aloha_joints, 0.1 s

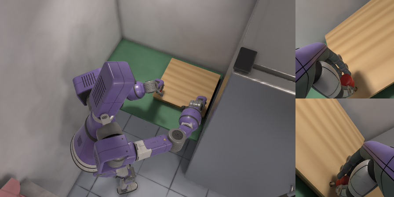R joints 89 6 -100 50 71 -33 -2, 634 37 109, 21 -16 -97, 62 79 0, 14, tips 15 30 124, 24 55 125, 6 62 124, -10 43 56. L joints 21 19 -13 118 -11 -99 55, 427 251 111, 1 -1 -100, -74 -68 0, 16, tips 15 -32 124, 24 -64 125, 6 -61 125, -10 -43 56. Torso joints 511. Base. Camera 60 -591 1687, 15 45 -88, 94 -35 -2
[0.360, 0.329, -0.231, 2.068, -0.188, -1.732, 0.951, 0.17, 0.015, -0.032, 0.124, 0.024, -0.064, 0.125, 0.006, -0.061, 0.125, -0.010, -0.043, 0.056, 1.547, 0.107, -1.744, 0.865, 1.234, -0.579, -0.033, 0.14, 0.015, 0.030, 0.124, 0.024, 0.055, 0.125, 0.006, 0.062, 0.124, -0.010, 0.043, 0.056, 0.511, 0.000, 0.000, 0.000]

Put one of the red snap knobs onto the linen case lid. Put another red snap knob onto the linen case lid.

[0.353, 0.328, -0.233, 2.065, -0.191, -1.723, 0.955, 0.00, 0.016, -0.042, 0.121, 0.022, -0.057, 0.123, 0.006, -0.057, 0.123, -0.010, -0.042, 0.056, 1.541, 0.099, -1.743, 0.850, 1.236, -0.575, -0.040, 0.00, 0.016, 0.046, 0.119, 0.022, 0.049, 0.123, 0.006, 0.053, 0.121, -0.010, 0.043, 0.056, 0.511, 0.000, 0.000, 0.000]
